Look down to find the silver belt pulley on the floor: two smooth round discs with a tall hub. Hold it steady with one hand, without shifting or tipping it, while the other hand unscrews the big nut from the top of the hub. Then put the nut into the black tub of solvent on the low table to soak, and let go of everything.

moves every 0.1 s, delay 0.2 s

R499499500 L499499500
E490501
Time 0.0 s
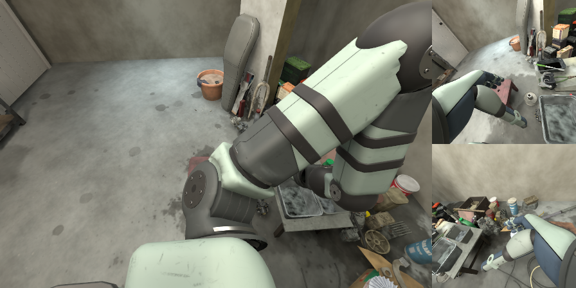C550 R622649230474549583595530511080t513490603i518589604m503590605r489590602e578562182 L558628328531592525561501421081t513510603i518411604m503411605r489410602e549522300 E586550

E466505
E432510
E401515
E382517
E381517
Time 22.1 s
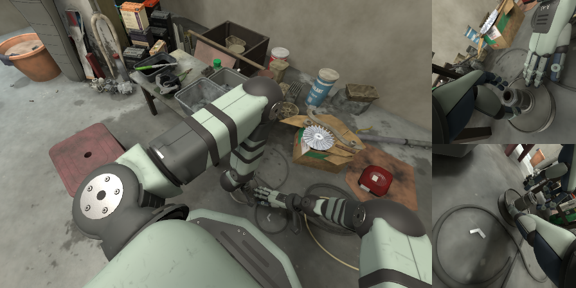C556 R555696301503600498422503562026t547587563i523621582m504632582r485623581e571585262 L528679321500600500434500425050t513492604i520429606m505430605r492466556e520563316 E543556

R500506499i500500497m498494507 L499500500500500501500i499500500m500501500
R501508498m498493507 Lt500488499i499505499m500506499r500500498
R501509498m498493508 L499499500t500498500i500502500m500502500r500500499
R501510498i499498500m498492509 Lt500497500i500504500m500505500r500500501
R501510497i499499500r500497503 Lt500497500i500505500m500504500r500500501
R501511497 L500500500i500505500m500505500
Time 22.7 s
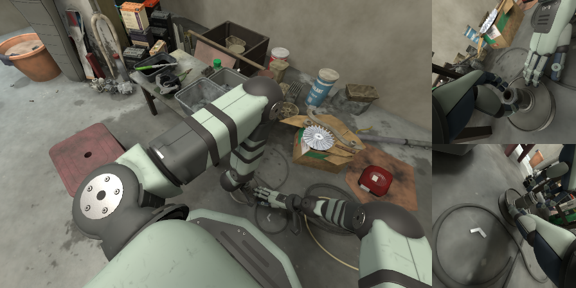C556 R555697302502600500422502562027t547587563i523621578m504633579r485624579e571586262 L528679321500600500434500425039t513485604i520433605m505434605r492466554e520563316 E543556

R501512497i499499502m497490512r500496505 Li500505500m500505500
R501511497i500498503m497488514r500496504 Lt500502500i500505500m500505500
Ri500498504m497487515 Lt500502500i500505500m500505500
Ri500497505m497486516r500495506 Lt501489498i500505499m500504498r500500499
Rm497485517 Lt502475494i499511497m500510496r500500497
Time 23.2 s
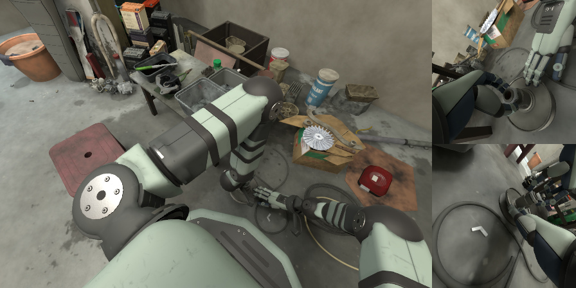C556 R555698302500600502421499562029t547587563i523623576m505635577r485625577e572589261 L528679321500600500434500425033t512485604i520439606m505440605r492466556e520563317 E543556

Ri499497505m497484518r499495507 Lt504464487i498517495m499516493
Ri499496505m496483518 Li498518494
Ri499496505m496483518r499493508 L500500500t505466487i498520494m499518493r500500498
Ri500496505m496482519r500492508 L500502500r500500498
R501511496i500496506m496481519r500492508 L500503499499497500500t507467486r500500498
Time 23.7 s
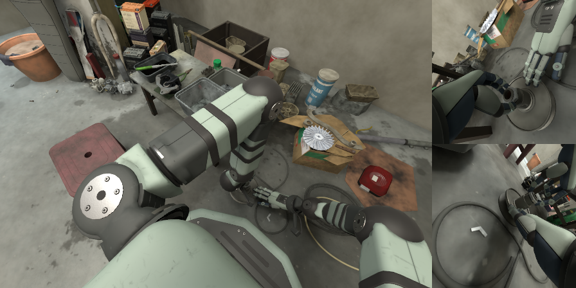C556 R555698302500600502421498562028t547587563i522622578m504634579r485624579e573589261 L528679321499600500434500425026t510480604i521440605m504442605r492466553e520563317 E543556

Rm496481519r500492508 L500503498499490500500t509467486m501515494r500500498
Ri499496506m496479519 L500503498499484500500
Ri499495506m496479520r499492508 L500503498499481500500t511468486i495519493r500500498
Rm496478520 L500503498499481500500
Rm496477520 L500503499500481501500t515468486m499516493r500499498
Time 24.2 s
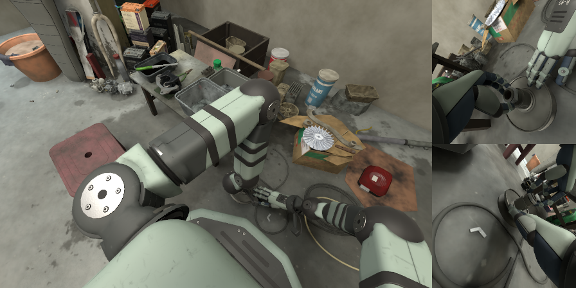C556 R555698303499600503421497562027t547587563i522622580m504632582r485622581e573589261 L528679322500600500447500415024t506479603i523442605m505443605r492466550e519566318 E543556

Ri500496504m496477520 L499502499500480501500
Rm496476520r500493507 L499502499499480500500t518467486
Ri500496504m496475521 L499503499499476500500
Ri500495505 L501503499500467500500i497520493m500514494r500499499
Ri500496505m496474521r500494507 L502503499500459500500
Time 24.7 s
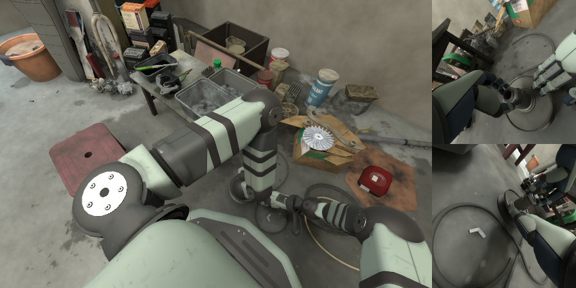C556 R555697303499600503421497561026t547587563i522621581m504631583r485621582e573589261 L528679322500600499479499402025t510480604i520441605m504444604r492465548e521570316 E543556

L503502500500456499500t506465485m501511496r500499499
L502502500500456499500e502509497
Rm496473521 L502503501500455499500e503506495
Ri501497503 L502503502500455500500e505503492
Rr501494506 L502503502500456500500
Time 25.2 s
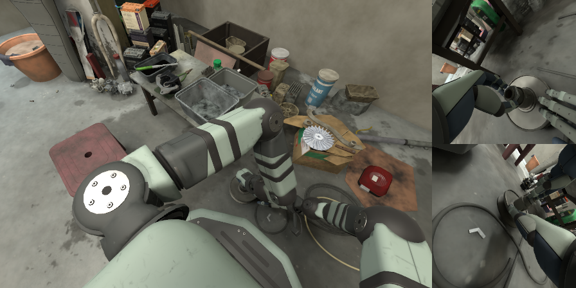C556 R555697303498600504421496562025t547587563i522620582m504630584r485621583e573589261 L527679321500600499551500414025t515481604i518441605m504446604r492464547e522574314 E543556

Rm496472521 L501503503500456499500t505465485i499520494e497509503
L501503503500456499500
L500503504500456500500e495509505
Rm496472521 L500503503500455500500e493508507
Ri500497502 L499503503501456500500
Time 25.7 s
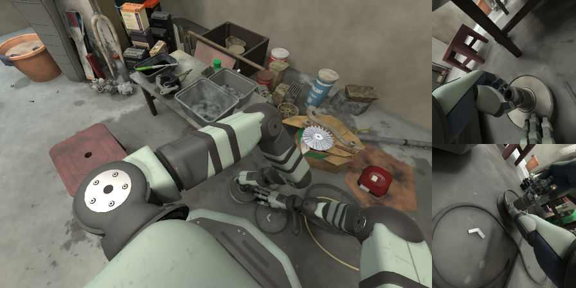C556 R555697303499600504421496562025t547587563i522620582m504630584r485620584e573589261 L528679321501600499595499470025t512480604i520441605m505445605r492464547e522577314 E543556

Rm496471521r501495505 L498503503501456500500
L498503503500456500500
R504514493i500498502r501495504 L497503503500455500500t511465485m500513494
L497503503500462500500
Rm496471521r500496504 L496503503500478501500
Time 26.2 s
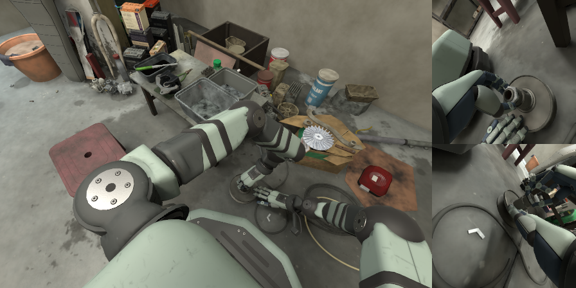C556 R554697303498600504421496562024t547587563i522619582m504630585r485620584e573589261 L529679320501600500583499556025t509480604i520441605m505445605r492464547e516582321 E543556

Rr500496504
Ri501498502
Rm496470522r501497503
L496502503501500500500t508478493i498512497m500508497
L497500503501501500500t501496500i500502500m500502500
Ri501499502r501498503 L497499503501502501500t500501500i500499500m500499500
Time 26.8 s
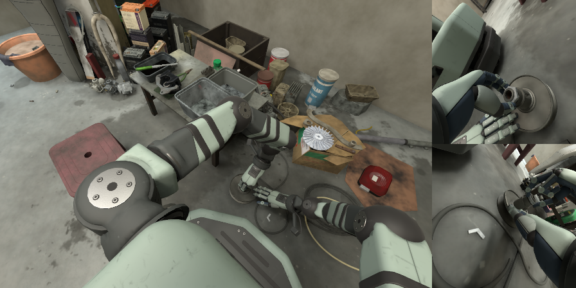C556 R554697303499600504421497562025t547587563i522620582m504630584r485620583e573589261 L529679321501600500565500576025t510480604i520441605m505444605r492464547e509584327 E543556

L498499503501502501500
Ri500498503r501498502 L498499503500502500500t501500500i500499500m500499500
Rr501496504 L498499502500503500500t501500500i500499500
L499500501501503500500t501503500i500496500m500497500
R503514494r500498502 L499500501501503500500t503507499i500493500m501493499r500501503
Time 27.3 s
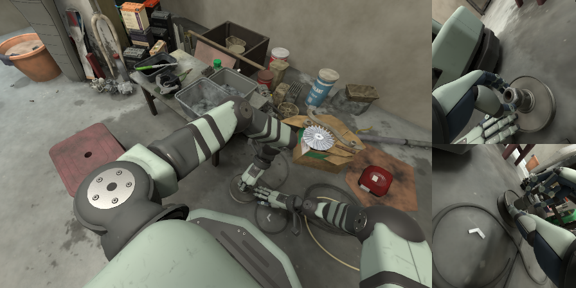C556 R555697303499600504421497562025t547587563i523620582m504630584r485621583e573589261 L529679321501600500568500573030t509483604i520440605m505441605r492464547e509584326 E543556

L499500501500510500500t504510500i500490500m501489499r500502505
Rr500498501 L500500500500529500500t503506500i499493500m501489499r500502506e523489481
L501500499500544501500t501502500i499497500m500494500r500501505
Rr501499501 L501499500501550501500t500499500i500501500m500500501r500500504
Ri501498502 L500500500501550500500
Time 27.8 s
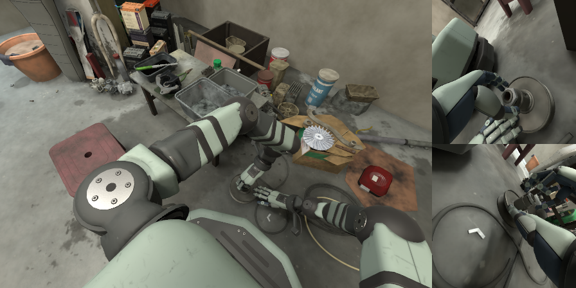C556 R555697303498600504421497562025t547587563i522620582m504630584r485621583e573589261 L529679321501600500583499556048t512492604i520430605m506431605r492466551e514581322 E543556

L500500500500550500500i500501500
Rm497469522 L500500499500551500500m500501500r500500501
Rr500498502 L500500499500550500500e510487487
L500500499501550500500
L500501500501550500500e501496499
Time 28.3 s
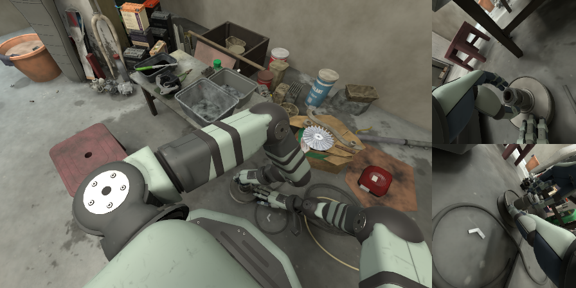C556 R554697303498600504421496562025t547587563i523620582m504630584r485621582e573589261 L528679321500600499594499465047t512491604i520431605m506431606r492466555e525573310 E543556

Rr500499502 L500500500500550500500e494500510
L500501500500550500500
Rm496469522 L500500500500550499500e495498509
Rr500499501 L501500500500551499500e491498515
Rr501498502 L501500500500547499500
